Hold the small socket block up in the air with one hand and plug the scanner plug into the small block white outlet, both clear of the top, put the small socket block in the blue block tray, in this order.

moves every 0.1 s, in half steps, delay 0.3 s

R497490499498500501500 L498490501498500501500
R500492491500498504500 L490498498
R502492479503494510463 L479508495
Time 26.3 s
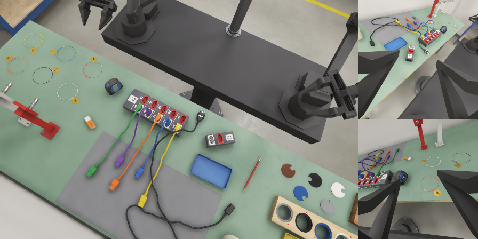C570 R424668403477549416405506529066 L611637313415549481479501598066

R511496456510486520500 L454530485500502496500
R521496431518476531500 L427558477503502492500
R531496403526466541500 L401586470503502487500
R542490377527458553500 L386604467502502483500
R556488363528450562500 L375618463502502481500
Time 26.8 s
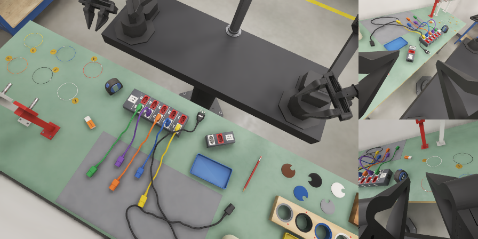C570 R425670399479553418403499525029 L606641311416551481478501598066

R571486358526442568500 L367622465502502481500
R591488363528432571500 L364624467502502481500
R614492372530426572500 L363618465502502483500
R634498381532420571500 L367606460502500486500
R648502390532418571500 L373602460501500488500
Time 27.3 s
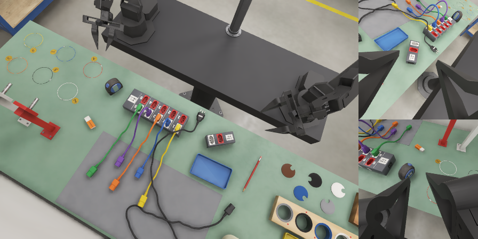C570 R437673376485565426407466489029 L582666305424563484480501598066

R655506395532416567500 L389594467500500491500
R660508395531414560500 L407582476497502495500
R663510393529410557500 L428562483
R665514392529410552500 L449540488
R669518395528408546500 L464518491
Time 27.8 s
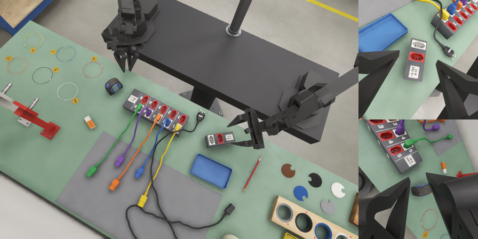C570 R465676356491577437453441434029 L561689298431571486481500598066

R670522397526408543500
R670526401524406537500 L483488498
R672532407524404533500 L486482498498500505500
R671534408523402531500
R665534406521402527500
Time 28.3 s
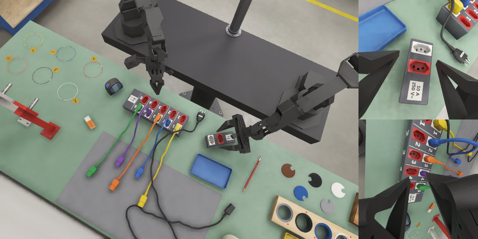C570 R496683336498588452524454414029 L556697297432572486481501598066

R650536411517408520500
R630540424514420515500
R599546444509440509500
R569546464505462504500
R543538482500478500500
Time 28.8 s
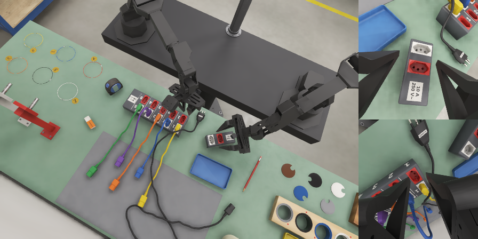C570 R526695319505595469581478445029 L556697297432572486481501598066

R524522490
R514504493
hold
hold
hold
